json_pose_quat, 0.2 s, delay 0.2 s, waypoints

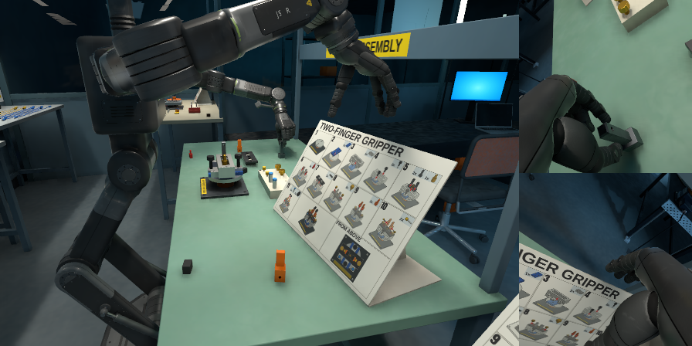R 511 -419 329, 0 0 -100, 100 0 0, 96, tips 15 -12 123, 21 106 124, 4 106 125, -13 107 122, -28 104 102. L 552 293 69, 0 0 -100, -14 99 0, 14, tips 15 -26 125, 15 -68 126, 6 -43 74, -10 -40 66, -21 -39 60. Base. Camera 181 -995 429, 19 92 -35, 98 -20 0
{"right": {"position": [0.511, -0.419, 0.329], "rotation": [0.000, 0.707, 0.707, 0.000], "gripper": 0.096, "thumb": [0.015, -0.012, 0.123], "index": [0.021, 0.106, 0.124], "middle": [0.004, 0.106, 0.125], "ring": [-0.013, 0.107, 0.122], "little": [-0.028, 0.104, 0.102]}, "left": {"position": [0.552, 0.293, 0.069], "rotation": [0.001, -0.070, 0.998, 0.002], "gripper": 0.014, "thumb": [0.015, -0.026, 0.125], "index": [0.015, -0.068, 0.126], "middle": [0.006, -0.043, 0.074], "ring": [-0.010, -0.040, 0.066], "little": [-0.021, -0.039, 0.060]}, "base": [0.000, 0.000, 0.000]}

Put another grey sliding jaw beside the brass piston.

{"right": {"rotation": [0.000, 0.707, 0.707, -0.001]}, "left": {"position": [0.552, 0.292, 0.060], "rotation": [0.003, -0.070, 0.998, 0.002], "gripper": 0.004, "thumb": [0.015, -0.032, 0.123], "index": [0.016, -0.063, 0.124], "middle": [0.006, -0.044, 0.074], "little": [-0.021, -0.039, 0.059]}}
